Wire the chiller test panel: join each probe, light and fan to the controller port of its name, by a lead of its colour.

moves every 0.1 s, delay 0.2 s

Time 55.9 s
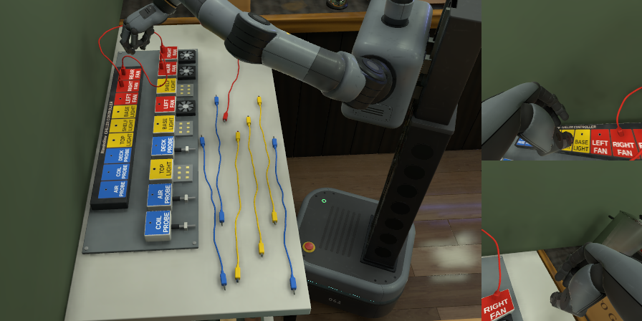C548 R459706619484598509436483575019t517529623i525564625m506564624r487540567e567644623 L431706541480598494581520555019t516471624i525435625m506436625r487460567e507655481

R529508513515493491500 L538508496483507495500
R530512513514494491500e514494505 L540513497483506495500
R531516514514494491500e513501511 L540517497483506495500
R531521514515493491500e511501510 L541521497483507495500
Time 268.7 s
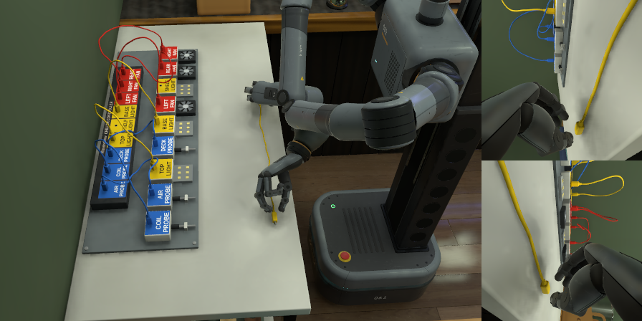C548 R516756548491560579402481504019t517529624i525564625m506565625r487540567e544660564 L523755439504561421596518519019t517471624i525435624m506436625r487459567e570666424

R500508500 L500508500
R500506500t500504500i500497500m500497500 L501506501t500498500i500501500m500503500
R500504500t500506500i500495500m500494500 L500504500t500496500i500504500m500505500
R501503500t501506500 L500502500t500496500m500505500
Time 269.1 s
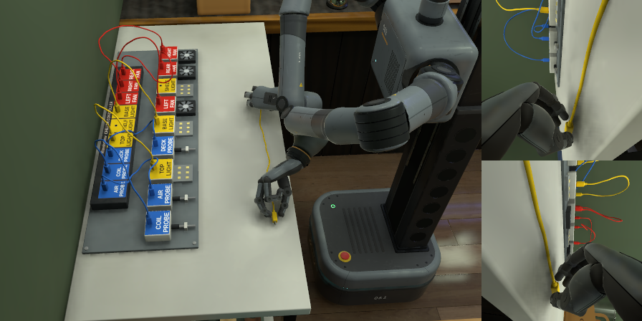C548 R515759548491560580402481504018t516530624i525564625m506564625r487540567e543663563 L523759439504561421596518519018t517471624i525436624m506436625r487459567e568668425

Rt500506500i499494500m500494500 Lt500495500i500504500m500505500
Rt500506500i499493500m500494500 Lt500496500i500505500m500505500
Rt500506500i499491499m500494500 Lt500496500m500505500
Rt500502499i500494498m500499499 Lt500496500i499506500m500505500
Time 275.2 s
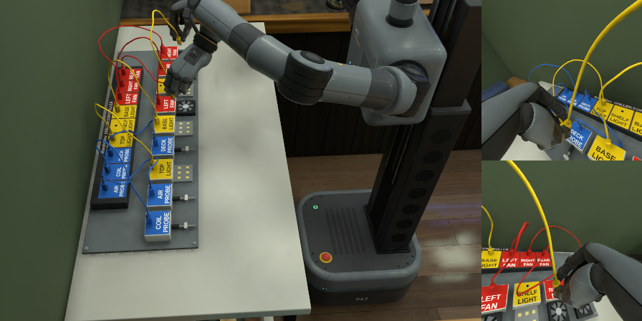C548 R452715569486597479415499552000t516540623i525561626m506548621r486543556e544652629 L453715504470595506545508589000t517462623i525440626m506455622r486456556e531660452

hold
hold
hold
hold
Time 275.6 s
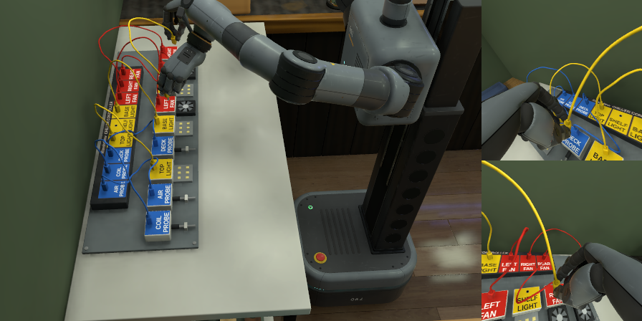C548 R453713569485597479415499552000t516540623i525561626m506548621r486543556e543652629 L455713504469595506545509589000t517462623i525440626m506455622r486456556e529660452

hold
hold
hold
hold
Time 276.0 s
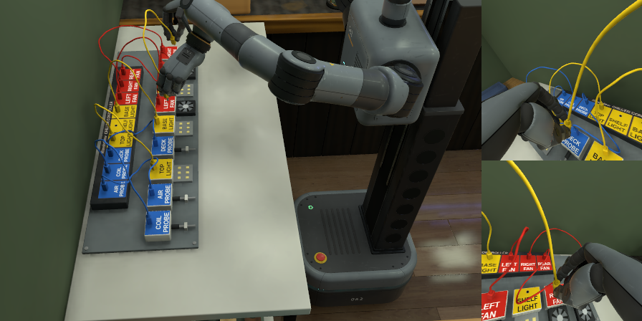C548 R452714569486597479415499552000t516540623i525561626m506548621r486543556e543652629 L453714504470595506545509589000t517462623i525440626m506455622r486456556e529660452

L498500501
R494502502497501500500t506518493 L491501508503498502500
R489502504493502501500 L483502515506496504500
R485504506490503502500 L473505521509495505500t505479492i498519493m500504498r500501500
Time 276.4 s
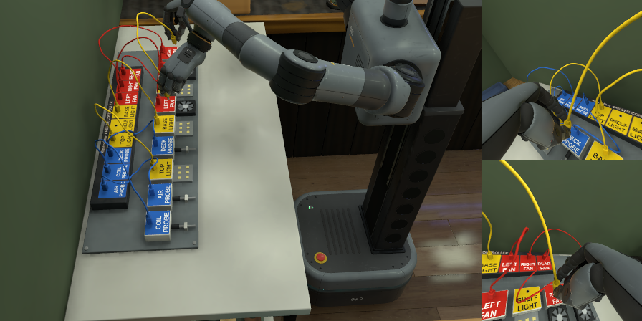C548 R451714569486596477415500552000t516540623i525561626m506548621r486543556e543653629 L452714505469595507544508590000t517462623i525440626m506455622r486456556e529661453

R483508506488503502500 L466508524510494506500
R483513504488503502500 L462512521510494507500t505475489i498521491m500506496
R485516500489503502500 L460516516510494507500t506471487i498524490m500507495
R488520495490503502500 L460521508510495506500t507467484i498526489m500509494
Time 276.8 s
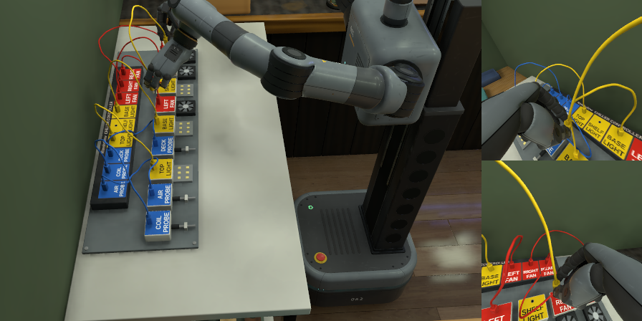C548 R444717571482591463417506555000t517540623i525561626m506548621r486543556e542657631 L438717515460590516536499593000t516462623i525440626m506455621r486457556e523666464

R490524492491503502500 L461525502509496505500t506462479m500511493
R493528490493503501500 L463529495507496505500t507459475i498528487m500512491
R495530488494502501500 L467531491506497505500
R498529488495501501500 L474530489504498504500
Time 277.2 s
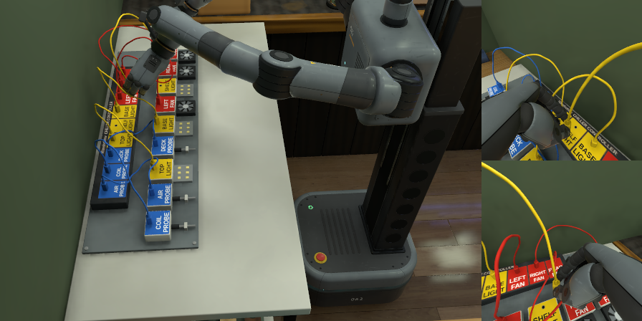C548 R440727567479585452419512558000t517540623i525561626m506547621r486543556e538661631 L421727516452585524529490595000t516459623i525439626m506456621r486457556e520677473

R500526489497501501500e490505492 L481527489503498503500m500512492
R500521492t503520492i499484495e491503492 L488523491
R500517495499500500500e493503494 L493518494501499501500t507463479i498528488m500511493
R501512497499500500500e496503497 L497513496t506466482i498526489m500510494
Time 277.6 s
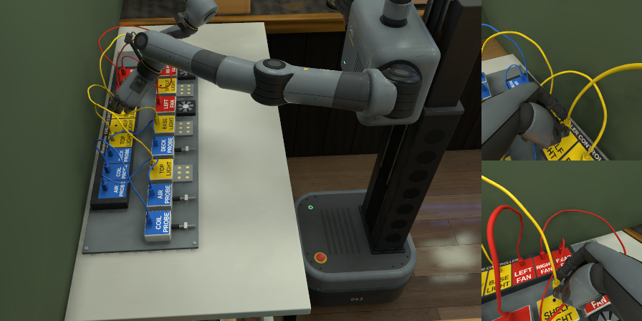C548 R439739563477582448420514558000t516540623i525562626m506547621r486543556e533664627 L413739512448582526527487595000t516459623i525438626m506456621r486457556e519685478

R501508499 L499508499t505472487i498523491m500507496r500499499
R500504500 L500504500t504479491i498519493m500503498
R500501500 Lt503480492i498518494m500503499
hold
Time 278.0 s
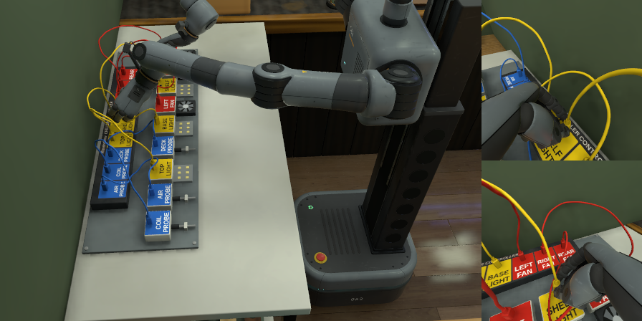C548 R439742562477582447420515558000t516540623i525562626m506548621r486543556e532665627 L412743511448581526527487595000t516460623i525438626m506456621r486457556e519687478

L500499500501500500500
hold
hold
R501501500500500502500 L502502499498500502500r500501501
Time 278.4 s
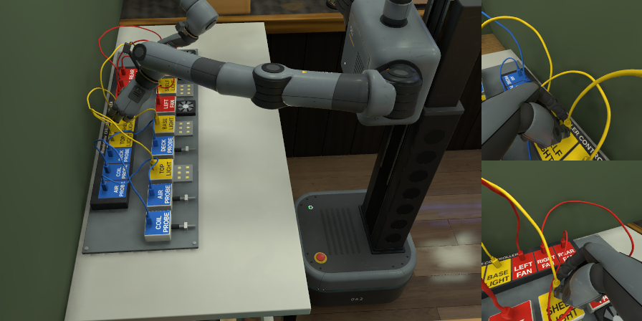C548 R439743562477582447420515558000t516540623i525562626m506548621r486543556e532665626 L412743511448581527527486595000t516460623i525439627m506455622r486456555e519688478

R502503499500500504500 L504504498496500503500
R502505498500500504500 L504506499497500502500
R501505499500500503500 L503506499498500501500
R501505500 L502505499
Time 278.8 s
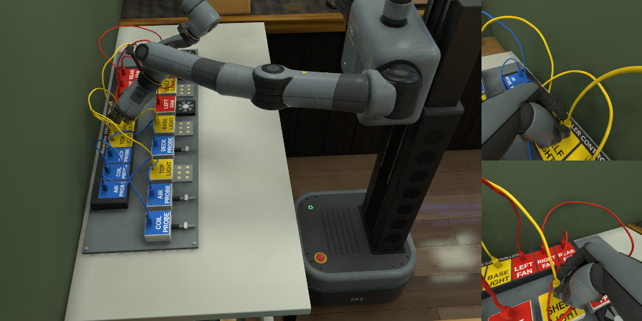C548 R439744561473581447419511558000t516540623i525562626m506548621r486543556e532665627 L413745511445580524527490596000t516460623i525439627m506455622r486457556e519687477

R501504500 L501504500
R500504500 L500504500
R500505500 L500505500
R500506500 L500506500
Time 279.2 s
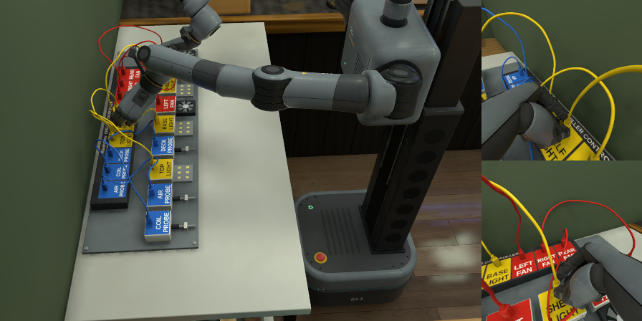C548 R439746561472580447419510558000t516540623i525562626m506548621r486543556e532666626 L413747511445580523527491596000t516460623i525439627m506455622r486457556e519688477

R500507500t504522491i499482494m500496498 L500506500t504477490i498519493m500505497
Rt505526488i498480492m500494497 Lt504473488i498521492m500507496
Rt505530485i498477491m500492495 L499505501t505469485i498524491m500508495
Rt506533482i498475490m500490494 Lt506465482i498526489m500510493
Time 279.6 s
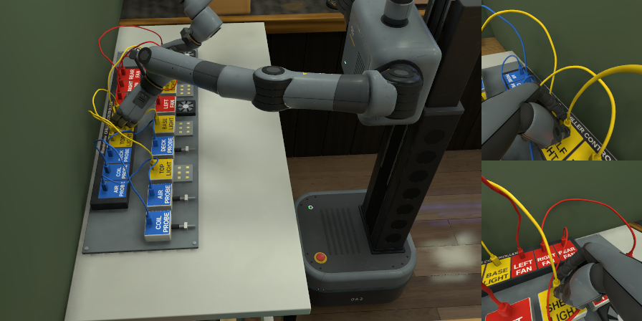C548 R439746561472580447419510558000t516541623i525562626m506548621r486543556e531666626 L413748510445580523527491596000t516460623i525439627m506456621r486457556e519689477

Rt507537479i498473488m500489493 Lt507462479i498528488m500511492
Rt509543472i497469485m500486490 Lt508456471i497533484m500515489
R499505499t510545469i497467484m500484489 L499505501t509454468i497535483m500516488
R499506499501501499500t510545468 L498506502t510453467m500516488
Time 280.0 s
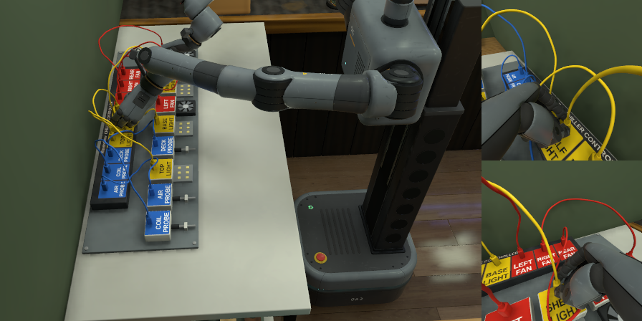C548 R439746561472580447419510558000t515542622i525562626m506547621r486543556e531666626 L413748510445580523527491596000t516459623i525438627m506457621r486457556e519689477

R500508499501507499500t510545468i497466483 L498508502500497500500i497536482
R501510499501512499500m500484489 L499509503500493499500m500516488
R502511498500515499500 L499510503500491499500
R502512498500514499500 L499510503500493499500
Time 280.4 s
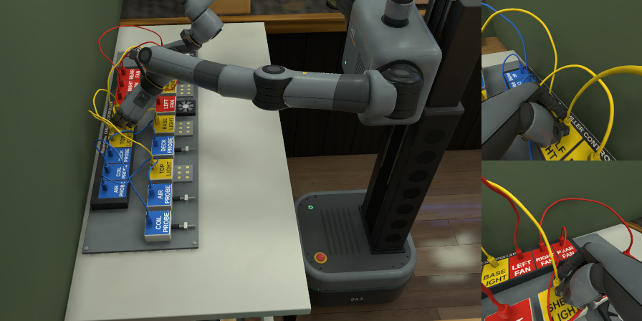C548 R440747561467580450425510565000t515543622i525562626m506546621r486543556e530666624 L413748511443580520522491597000t516458623i525437627m506457620r486457556e519690481

R500512499501503499500 L499510502500499499500
R499512500501491499500 L499510501500505499500
R498510502500486499500 L499511500500508499500
R498511502500487498500 L499511500500507499500
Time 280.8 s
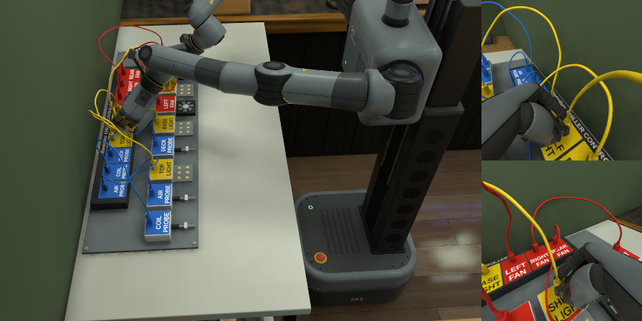C548 R440748561464580452428509569000t515543622i525562626m506546621r486543556e529667623 L413749511442579518520492598000t516457623i525437627m506457620r486457556e519691483

R499511501501497498500 L499512501500502498500
R501512500501508498500 L499512501500496498500
R501512499500514498500e492499488 L499513502501492498500
R501511499500514498500 L499512502501492498500
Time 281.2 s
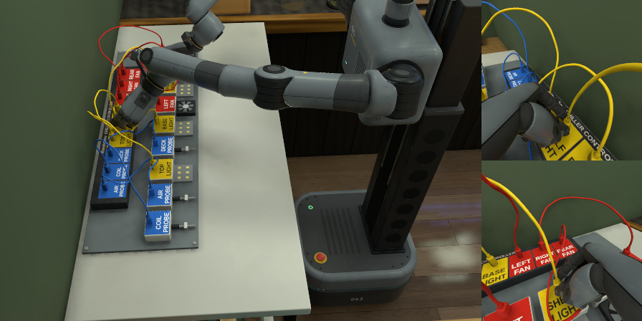C548 R440748561466580450425509565000t515543622i525563626m506546621r486543556e529667624 L413749511442579520523492597000t516458623i525437627m506457620r486457556e519690481

R501508499501509498500 L499510502500495497500
R500505500 L499506501
R500502500 L499503501
R500499500500501498500 L499501501
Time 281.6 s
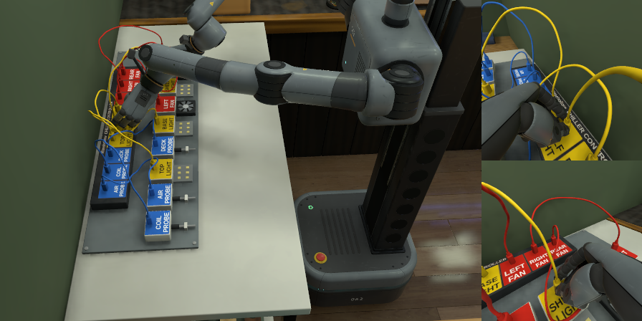C548 R440748561460580455434509574000t515543622i525563626m506546621r486543556e528666621 L413749511442580515515492599000t516457623i525437627m506457620r486457556e519691486

R500498500 L500500501
R501498500 L500499501
R501498500
Lt509456470i497535483m500515489
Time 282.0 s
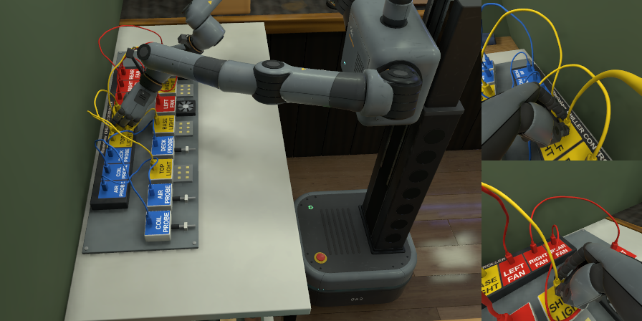C548 R440748561461581455434510575000t515543622i525563626m506546621r486543556e528666621 L413749511443581515515492599000t516457623i525437627m506457620r486457556e519691486

Lt508461476i497532486m500512492r500499499
L501499500t506467482i498528488m500509494r500499498
Lt505473487i498525490m500506496
R501498500 Lt504477490i498523492m500505498
Lr500500501
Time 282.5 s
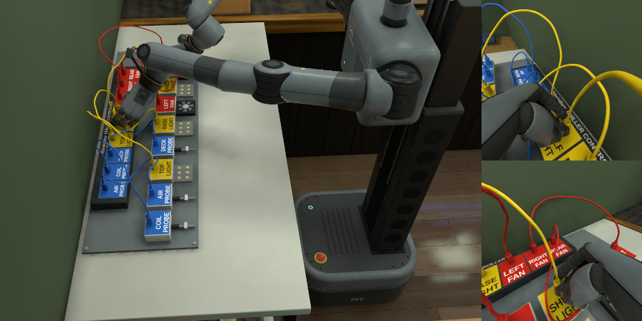C548 R440748561462581455434510575000t515543622i525563626m506546621r486543556e528666621 L413749511443581515515492599000t516458623i525437627m506457621r486457555e519691486

Lm500505497
Lt504475489
Lt505470485i498525490m500508495
Rt509541473i497468485m500486490r500500501 Lt504473487i498524491m500506496r500501501
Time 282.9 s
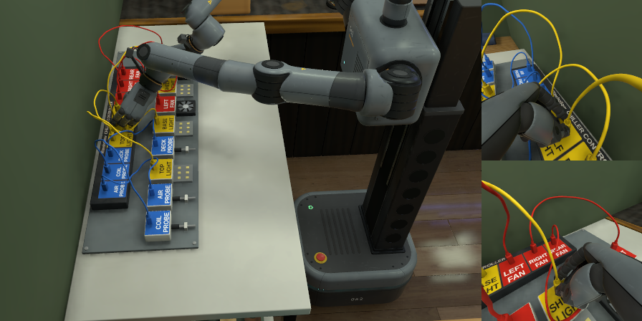C548 R440748561462581455434510575000t515543622i525563626m506546621r486543556e528666621 L413748511443581515515492599000t516459623i525437627m506457621r486457556e519691486

R501499500t506524488i498479491m500497497r500498504 L500501500t502487494i499515494m500496500r500502504
R501500500t503498499i500495497m500512503r500497507 Lt501504499i500503497m500484503r500502506
Rt502486502i500501498m500517504r500499506 Lt501512501i500498498m500480504r500503507
Rt501485502i500501498m500518504r500500507 Lt501513501i500498498r500502507
Rt501486502m500516504r500500506 L500500500t500510501m500485504r500500505
